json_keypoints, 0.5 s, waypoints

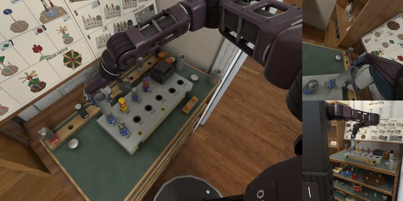R 494 -236 199, 0 1 -100, 89 45 0, 31, tips 13 16 104, 20 60 106, 5 61 105, -8 35 47, -18 35 43. Base. Camera 255 -15 614, 17 -54 -83, -96 -29 -1
{"arm": {"points": [493.9, -236.8, 318.9, 471.0, -247.7, 198.8, 516.9, -224.4, 198.9], "thumb": [13.0, 16.3, 104.3], "index": [19.8, 60.1, 105.6], "middle": [4.9, 60.7, 105.4], "ring": [-8.5, 35.1, 47.2], "little": [-18.3, 34.6, 42.8]}, "base": [0.0, 0.0, 0.000]}

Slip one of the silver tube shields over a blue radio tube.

{"arm": {"points": [494.2, -235.7, 311.5, 477.4, -242.4, 191.5, 510.5, -225.8, 191.6], "thumb": [13.9, 31.2, 101.3], "index": [18.8, 53.1, 104.1], "middle": [4.9, 53.5, 103.3], "ring": [-8.6, 35.3, 47.1], "little": [-18.0, 34.6, 42.7]}, "base": [-0.1, 0.0, 0.000]}
